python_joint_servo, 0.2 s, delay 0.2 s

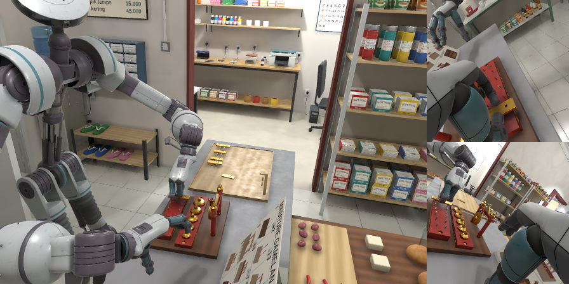R joints 22 50 -3 97 108 -66 -64, 620 -355 994, 22 43 -87, 37 79 49, 119, tips 21 -14 152, 30 130 154, 6 130 154. L joints 55 39 -62 115 70 -63 -22, 515 -13 915, 0 -3 -100, -12 99 -3, 7, tips 25 -37 133, 28 -73 136, 9 -56 79. Torso joints 545. Base. Camera 909 -969 1620, -24 88 -41, 96 28 4
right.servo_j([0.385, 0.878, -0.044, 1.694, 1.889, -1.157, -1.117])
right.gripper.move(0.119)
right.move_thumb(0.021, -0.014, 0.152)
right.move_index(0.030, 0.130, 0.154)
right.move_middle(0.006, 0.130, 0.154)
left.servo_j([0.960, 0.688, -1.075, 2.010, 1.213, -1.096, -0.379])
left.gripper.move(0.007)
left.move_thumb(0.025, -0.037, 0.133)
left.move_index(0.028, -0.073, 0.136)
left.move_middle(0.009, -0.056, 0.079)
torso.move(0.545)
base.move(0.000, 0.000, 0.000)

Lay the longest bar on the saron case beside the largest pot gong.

right.move_middle(0.006, 0.130, 0.155)
left.servo_j([0.947, 0.694, -1.069, 2.001, 1.236, -1.074, -0.410])
left.gripper.move(0.000)
left.move_thumb(0.026, -0.046, 0.129)
left.move_index(0.029, -0.066, 0.133)
left.move_middle(0.009, -0.055, 0.079)
